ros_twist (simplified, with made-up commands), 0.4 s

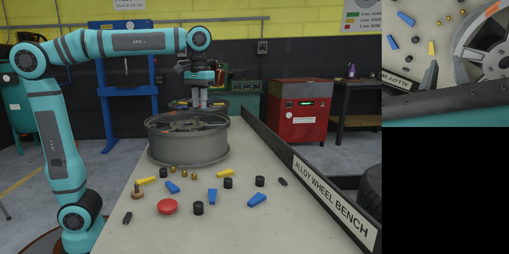R 337 -418 279, 0 0 -100, 27 96 0, 29. Base. Camera -382 -809 435, 82 49 -28, 51 -86 -3

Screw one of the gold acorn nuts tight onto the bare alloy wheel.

twist: {linear: {x: -0.047, y: -0.010, z: -0.152}, angular: {x: 0.00, y: 0.00, z: -0.21}}
gripper: {position: 0.029}
cmd_vel: {linear: {x: 0.000, y: 0.000}, angular: {z: 0.000}}
